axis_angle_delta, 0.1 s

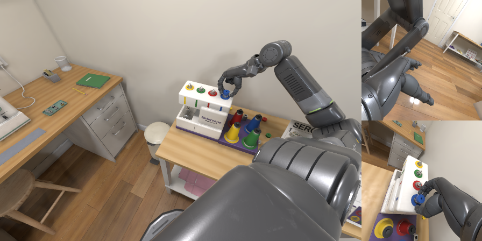R 333 -519 1023, -1 0 -100, 98 18 -1, 32, tips 15 23 124, 24 70 125, 6 70 125, -10 40 66, -22 39 59. L -83 334 540, -77 44 -47, 51 86 -3, 96, tips 15 12 123, 21 -106 124, 4 -106 125, -13 -107 122, -28 -104 102. Base. Head -37 49. Camera 58 -49 1419, 51 -40 -76, -61 -80 1

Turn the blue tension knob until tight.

right position: 0.1 -0.1 0.0; rotation: -0.01 -0.02 1.00 29.5; gripper: 3.2; thumb: 0.0 -0.1 0.0; index: 0.0 0.0 0.0; ring: 0.0 0.1 -0.1; little: 0.0 0.0 0.0
left position: 0.0 0.0 0.0
base: 0.0 0.0 0.0
